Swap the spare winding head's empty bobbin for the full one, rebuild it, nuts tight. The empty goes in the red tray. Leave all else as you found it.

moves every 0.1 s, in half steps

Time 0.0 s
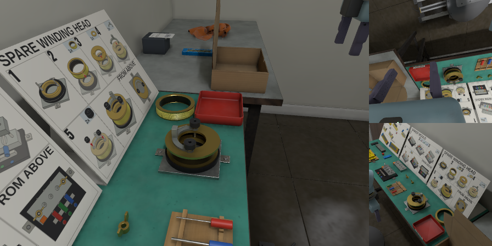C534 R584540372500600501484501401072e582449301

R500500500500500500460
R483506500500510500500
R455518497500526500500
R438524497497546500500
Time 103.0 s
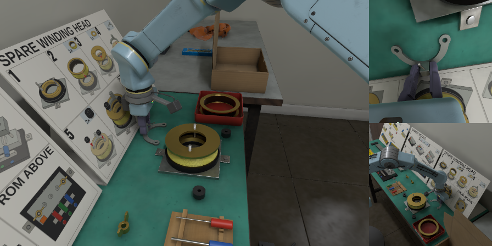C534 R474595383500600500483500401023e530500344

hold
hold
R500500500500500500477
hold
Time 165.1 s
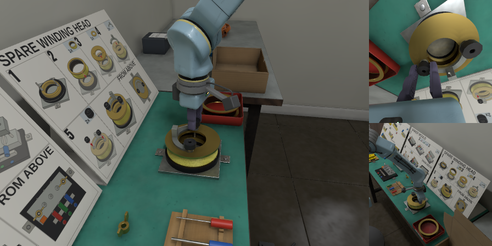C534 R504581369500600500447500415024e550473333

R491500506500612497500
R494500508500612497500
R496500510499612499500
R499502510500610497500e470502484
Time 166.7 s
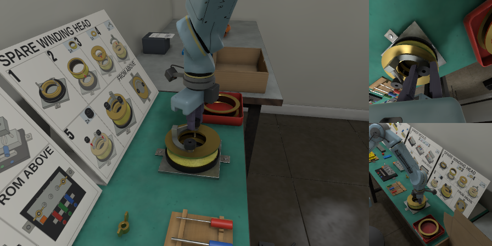C534 R508581374500600501559500581024e523475314

R501502499499516499500
hold
hold
R503502503499500499510
R504502504499494499507
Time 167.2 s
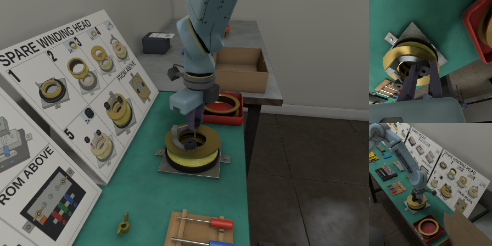C534 R508581374500600501562500579025e523476314

R500502506499468499500
R494500506499438501500
R489498506499412501500
R486498503500398500500
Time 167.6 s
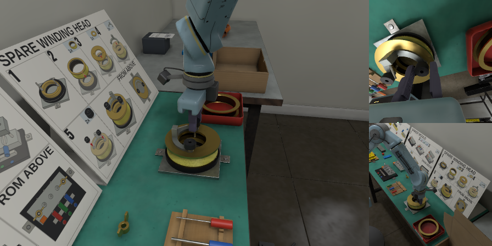C534 R507581375500600500523500597031e526475318

R484500498500392500500
R486500497500390500500
R487500496499390501500
R489500491499390501500e535494524
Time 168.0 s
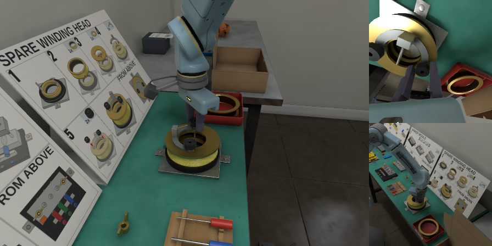C534 R504582374500600500442500582031e532474322

R492500489500392500500e535494521
R493498487500390500500e531494517
R494500486499388501500
R500500486499390501500
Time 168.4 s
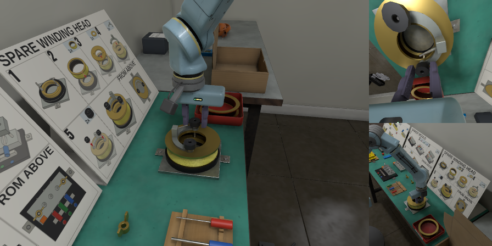C534 R502581372500600500401500510031e539473327

R503500486500392500500
R506500486500390500500
R507500487499390501500
R510500490499392501500
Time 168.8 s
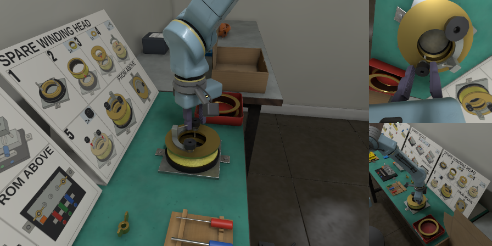C534 R503581369500600500426500433031e546472330

R514500492500390500500e539502523
R514500494500388500500
R514500497499390501500
R514500500499390501500
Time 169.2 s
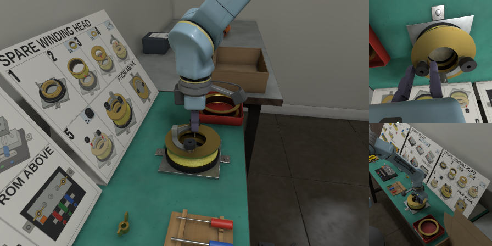C534 R506581367500600500502500400031e555473335

R516500504499390501500
R513500507499390501500
R510502510499392501500
R508500511500396500500
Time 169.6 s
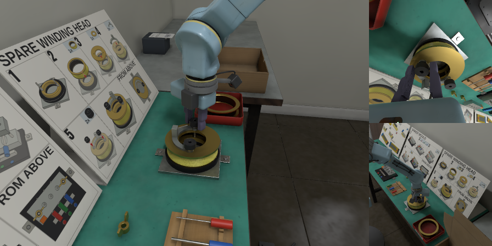C534 R509581368500600500568500427031e562476340

R506500511500406500500e531518526
R501500510499422501500
R501500507499454501500
R499500501500484500500
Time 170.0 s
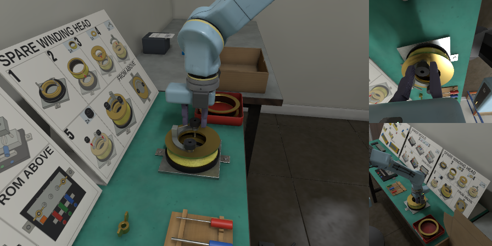C534 R510581371500600500599500485031e567479345

R500500500
hold
R500500500500500500469
hold
